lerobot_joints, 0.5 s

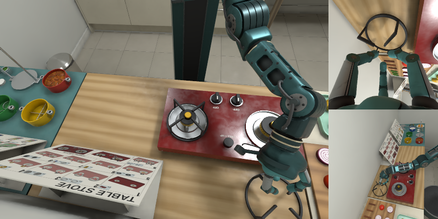R joints -11 50 42 -35 -56 -87, 751 105 116, 43 25 -87, -51 86 0, 28, tips 0 -22 153, 19 11 152, -19 11 152. Torso joints 763. Base. Camera 789 -173 654, -50 -4 -87, 7 99 -8
{"j1.pos": -11.3, "j2.pos": 49.9, "j3.pos": 41.5, "j4.pos": -35.4, "j5.pos": -56.1, "j6.pos": -87.5, "grip.pos": 19, "thumb_x.pos": 0.0, "thumb_y.pos": -22.1, "thumb_z.pos": 152.6, "index_x.pos": 19.4, "index_y.pos": 11.2, "index_z.pos": 152.1, "middle_x.pos": -19.1, "middle_y.pos": 11.0, "middle_z.pos": 152.2, "t1.pos": 762.9, "forward.pos": 0.0, "left.pos": 0.0, "turn_left.pos": 0.0}

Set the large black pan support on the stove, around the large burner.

{"j1.pos": -11.3, "j2.pos": 49.7, "j3.pos": 41.9, "j4.pos": -35.3, "j5.pos": -56.3, "j6.pos": -87.6, "grip.pos": 19, "thumb_x.pos": 0.0, "thumb_y.pos": -22.7, "thumb_z.pos": 152.5, "index_x.pos": 19.7, "index_y.pos": 10.8, "index_z.pos": 152.1, "middle_x.pos": -19.2, "middle_y.pos": 11.0, "middle_z.pos": 152.1, "t1.pos": 739.4, "forward.pos": 0.0, "left.pos": 0.0, "turn_left.pos": 0.0}
